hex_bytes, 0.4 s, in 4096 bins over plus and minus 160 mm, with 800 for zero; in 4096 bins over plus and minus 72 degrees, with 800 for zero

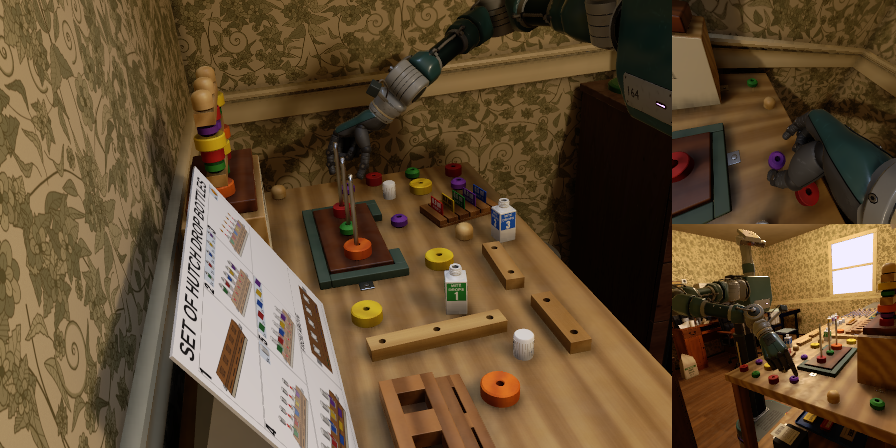R -30 520 1263, -22 91 -34, -85 -2 52, 36, tips 15 12 125, 15 81 126, 7 44 74, -10 40 66, -21 39 60. Base. Camera 572, -5 45 89, 100 10 0

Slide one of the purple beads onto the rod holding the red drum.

7887FC916800800800BA87FF8348008007A5800800800800800800800800800800800800800
